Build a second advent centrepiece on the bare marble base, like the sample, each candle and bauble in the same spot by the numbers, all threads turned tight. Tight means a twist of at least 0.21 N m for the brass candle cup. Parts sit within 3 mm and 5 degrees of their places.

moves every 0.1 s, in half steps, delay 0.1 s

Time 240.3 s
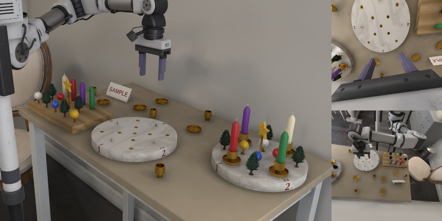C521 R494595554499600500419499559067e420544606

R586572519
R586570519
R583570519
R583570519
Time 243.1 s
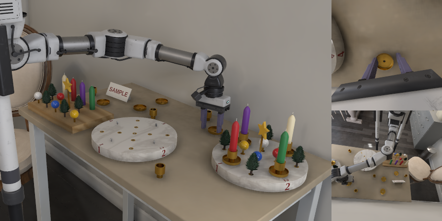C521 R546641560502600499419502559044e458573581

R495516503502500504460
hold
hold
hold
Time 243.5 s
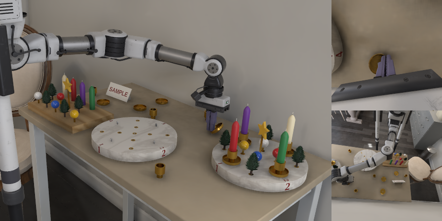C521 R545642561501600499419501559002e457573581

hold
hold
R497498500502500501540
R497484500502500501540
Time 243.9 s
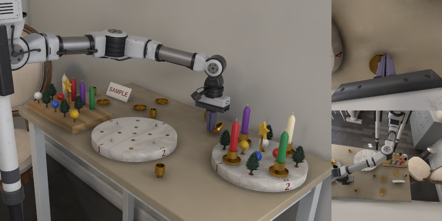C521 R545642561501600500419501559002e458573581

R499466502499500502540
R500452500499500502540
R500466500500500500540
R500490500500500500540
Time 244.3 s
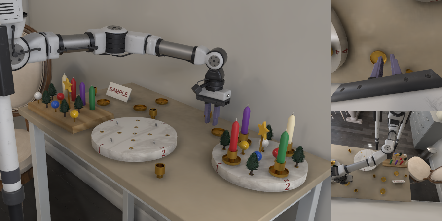C521 R545636561500600500419500559020e458569582

R500504500500500500532
hold
hold
hold
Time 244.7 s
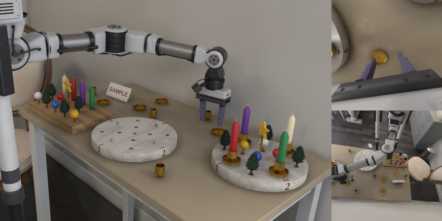C521 R545635561500600500419500559066e457569582

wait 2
R510498498
R522502492
R534518487
R539538488
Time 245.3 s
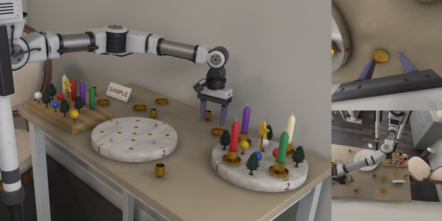C521 R547635560500600500419500559066e459569579

R526544493
R510540498
R502522501
hold
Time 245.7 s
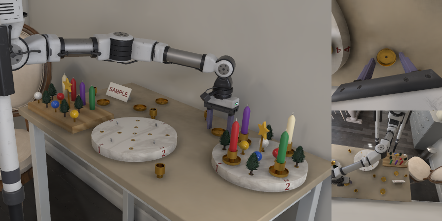C521 R552642558500600500419500559066e464574572

hold
R500500500500500500460
R500500500500500500460
R501500498500500500460
hold
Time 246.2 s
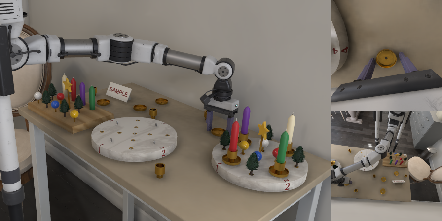C521 R552643558500600500419500559066e464574572

hold
R499500502500500500460
R499500502500500500490
R500500500500500500490
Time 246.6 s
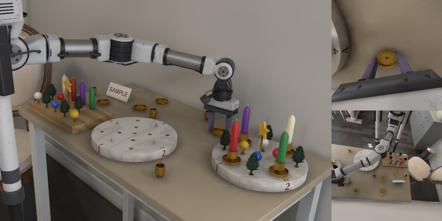C521 R553643558500600500419500559052e464574572

R500500500500500500490
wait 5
R495478496
R488458490
R462450471
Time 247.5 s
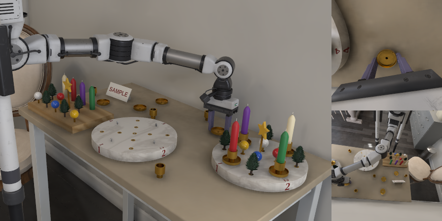C521 R552641558500600500419500559052e463573572

R434462451
R415472440
R410474436
R408476435
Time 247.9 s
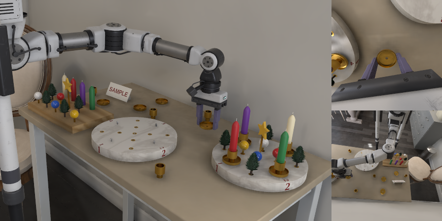C521 R539633548501600501419500559052e457567583

R410476433
R410478433
R410478433
R410476433
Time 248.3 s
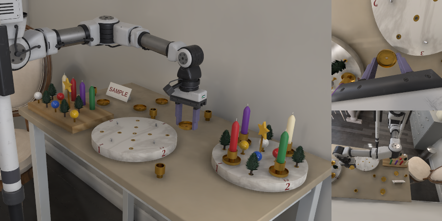C521 R520628535501600501419500559052e450563590

R408478435497500503500
R412484438
R421494442e495496503
R446516458e502514501
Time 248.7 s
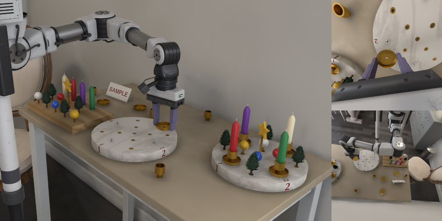C521 R502624522501600500419501559052e446559593

R475534480e504524501
R492530494e504514498
R498514499
hold
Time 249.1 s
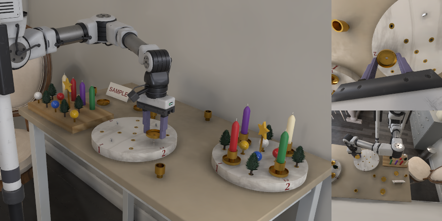C521 R497629518500600500419500559052e447562593

hold
R501512498
R501522496
R500526497
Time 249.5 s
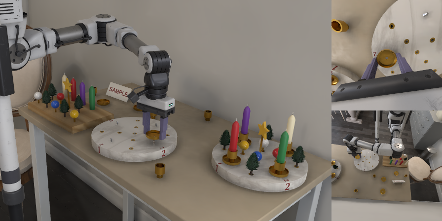C521 R497631518500600500419500559052e447562593

R500520500
hold
R500504500
hold
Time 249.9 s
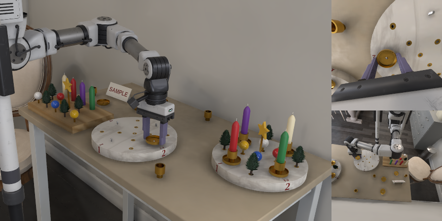C521 R497634518500600500419500559052e447564593

R500500500
R500500500
R500504500
R500510500500500500515
hold
R500504500
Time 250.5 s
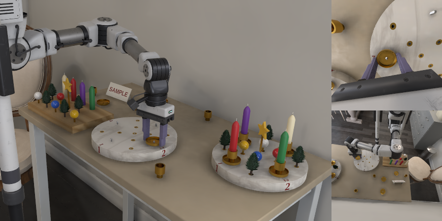C521 R497636518500600500419500559052e447564593

hold
hold
hold
R500480500
R501458506
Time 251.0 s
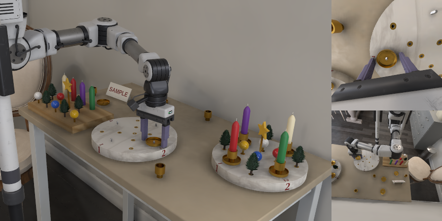C521 R497636518500600500419500559067e447565593

R503444528
R503446557
R503466585
R503488603
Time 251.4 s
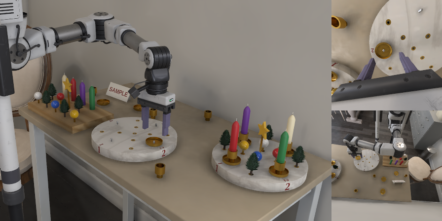C521 R498626523500600500419500559067e443560596

R502502613
R504504615
R504504615
R504504615503500500500
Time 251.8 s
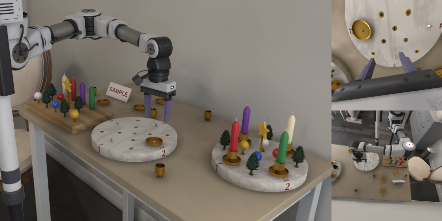C521 R498625542500600499419500559067e430560605

R504504615
R504502615
R504502615
R504502612
